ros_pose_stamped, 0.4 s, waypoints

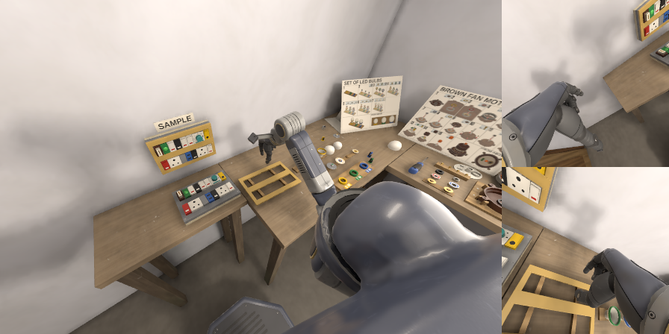R 500 -393 126, 0 0 -100, 97 -26 0, 23, tips 15 20 124, 15 74 125, 6 43 74, -10 40 66, -22 39 59. L 390 322 314, 0 0 -100, -100 0 0, 72, tips 15 12 123, 15 -105 124, 6 -43 74, -10 -40 66, -21 -39 60. Base. Head -35 45. Camera 100 -46 586, 59 -40 -70, -57 -82 0
right_pose: {position: {x: 0.5002, y: -0.3933, z: 0.1265}, orientation: {x: 0.794, y: 0.608, z: 0.001, w: 0.001}}
right_gripper: {position: 0.0233}
right_thumb: {thumb_x: 0.0148, thumb_y: 0.0202, thumb_z: 0.1243}
right_index: {index_x: 0.0152, index_y: 0.0735, index_z: 0.1254}
right_middle: {middle_x: 0.0061, middle_y: 0.0434, middle_z: 0.0738}
right_ring: {ring_x: -0.0098, ring_y: 0.0402, ring_z: 0.0662}
right_little: {little_x: -0.0216, little_y: 0.0391, little_z: 0.0592}
left_pose: {position: {x: 0.3895, y: 0.3216, z: 0.3144}, orientation: {x: 0.707, y: -0.707, z: -0.001, w: 0.002}}
left_gripper: {position: 0.0717}
left_thumb: {thumb_x: 0.0151, thumb_y: 0.0123, thumb_z: 0.1230}
left_index: {index_x: 0.0151, index_y: -0.1054, index_z: 0.1237}
left_middle: {middle_x: 0.0061, middle_y: -0.0434, middle_z: 0.0744}
left_ring: {ring_x: -0.0097, ring_y: -0.0402, ring_z: 0.0659}
left_little: {little_x: -0.0213, little_y: -0.0387, little_z: 0.0599}
base: {forward: 0.0000, left: 0.0000, turn_left: 0.000}
head: {pan: -0.604, tilt: 0.778}

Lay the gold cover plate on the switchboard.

right_pose: {position: {x: 0.4923, y: -0.4048, z: 0.1225}, orientation: {x: 0.794, y: 0.607, z: 0.001, w: -0.002}}
right_gripper: {position: 0.0183}
right_thumb: {thumb_x: 0.0149, thumb_y: 0.0223, thumb_z: 0.1242}
right_index: {index_x: 0.0153, index_y: 0.0714, index_z: 0.1253}
right_middle: {middle_x: 0.0058, middle_y: 0.0437, middle_z: 0.0739}
right_ring: {ring_x: -0.0098, ring_y: 0.0402, ring_z: 0.0652}
right_little: {little_x: -0.0215, little_y: 0.0391, little_z: 0.0593}
left_pose: {position: {x: 0.3915, y: 0.2716, z: 0.2944}, orientation: {x: 0.707, y: -0.707, z: 0.000, w: 0.001}}
left_gripper: {position: 0.0500}
left_thumb: {thumb_x: 0.0152, thumb_y: -0.0016, thumb_z: 0.1244}
left_index: {index_x: 0.0151, index_y: -0.0856, index_z: 0.1255}
left_middle: {middle_x: 0.0060, middle_y: -0.0433, middle_z: 0.0741}
left_ring: {ring_x: -0.0098, ring_y: -0.0400, ring_z: 0.0664}
left_little: {little_x: -0.0212, little_y: -0.0387, little_z: 0.0600}
base: {forward: -0.0001, left: 0.0007, turn_left: 0.000}
